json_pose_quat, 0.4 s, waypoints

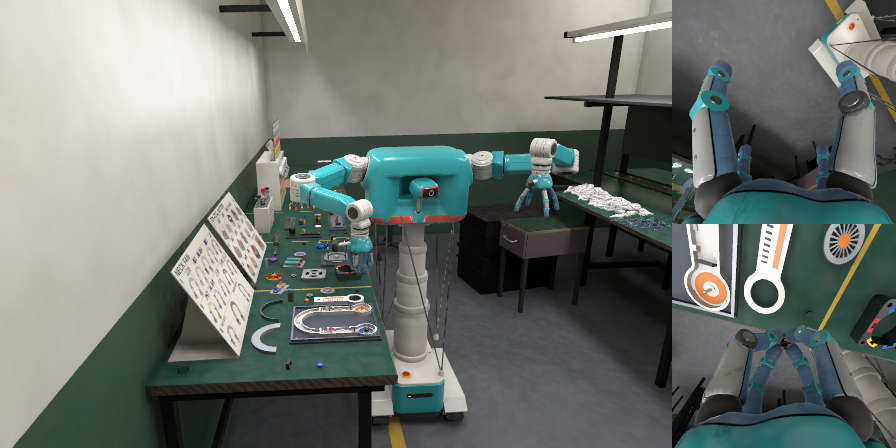R 500 -285 900, -1 1 -100, -88 48 1, 11, tips 0 -12 123, 12 0 123, 0 13 123, -12 0 122. L 395 359 1072, 0 0 -100, 0 -100 0, 126, tips 0 73 123, 73 0 123, 0 -73 123, -73 0 123. Base. Camera 1940 -413 1516, -95 3 -30, 4 100 -2
{"right": {"position": [0.500, -0.285, 0.900], "rotation": [0.003, 0.511, -0.860, -0.005], "gripper": 0.011, "thumb": [0.000, -0.012, 0.123], "index": [0.012, 0.000, 0.123], "middle": [0.000, 0.013, 0.123], "ring": [-0.012, 0.000, 0.122]}, "left": {"position": [0.395, 0.359, 1.072], "rotation": [0.000, 1.000, 0.001, -0.001], "gripper": 0.126, "thumb": [0.000, 0.073, 0.123], "index": [0.073, 0.000, 0.123], "middle": [0.000, -0.073, 0.123], "ring": [-0.073, 0.000, 0.123]}, "base": [0.000, 0.000, 0.000]}

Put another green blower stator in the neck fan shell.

{"right": {"position": [0.545, -0.293, 0.899], "rotation": [0.001, 0.557, -0.830, -0.005], "gripper": 0.000, "thumb": [0.000, 0.009, 0.109], "index": [-0.017, 0.000, 0.101], "middle": [0.000, -0.019, 0.100], "ring": [0.015, 0.000, 0.102]}, "left": {"position": [0.394, 0.359, 1.072]}}
